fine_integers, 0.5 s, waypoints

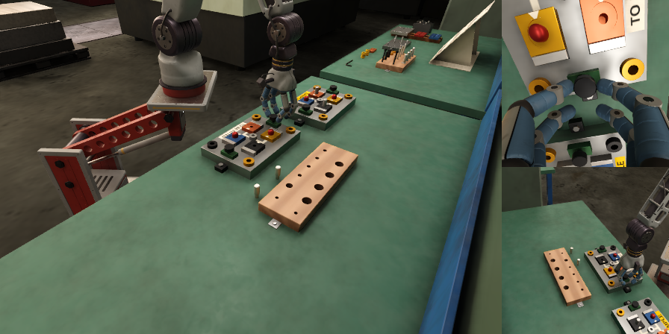R 625 -217 63, -1 1 -100, -69 73 1, 27, tips 18 -21 146, 18 22 146, -18 21 146, -18 -21 146. Base. Camera 553 -1070 503, -1 79 -61, 100 3 2
62504,-21745,6272,11590,-29169,-165,2683,1843,-2114,14630,1842,2169,14622,-1842,2135,14625,-1842,-2114,14602,0,0,0

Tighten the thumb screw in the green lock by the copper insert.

62983,-22901,6289,620,-31345,-118,626,1843,860,13240,1842,-1963,12363,-1842,-2038,12349,-1842,1915,12403,7,1,-2
